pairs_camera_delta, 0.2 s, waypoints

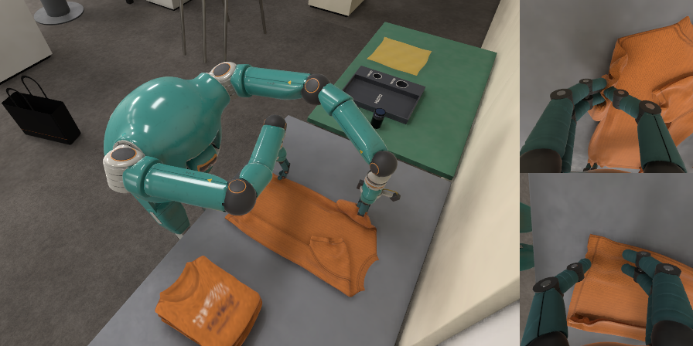R 45 0 1229, -1 62 78, 98 17 -12, 44, tips 0 -31 146, 12 31 147, -12 30 147. L 335 121 1105, -1 62 78, -45 70 -56, 0, tips 0 5 142, 12 -8 145, -12 -8 145. Base. Camera 1000, 0 -63 -78

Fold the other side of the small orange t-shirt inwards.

R: position x=+4 y=+0 z=+1 rotation rx=+0.0 ry=+4.7 rz=+5.8 grip=+1 thumb thumb_x=+0 thumb_y=+0 thumb_z=+0 index index_x=+0 index_y=+0 index_z=+0 middle middle_x=+0 middle_y=+0 middle_z=+0 | L: position x=+0 y=+0 z=+0 thumb thumb_x=+0 thumb_y=-19 thumb_z=-11 index index_x=+0 index_y=+16 index_z=-8 middle middle_x=+0 middle_y=+15 middle_z=-8
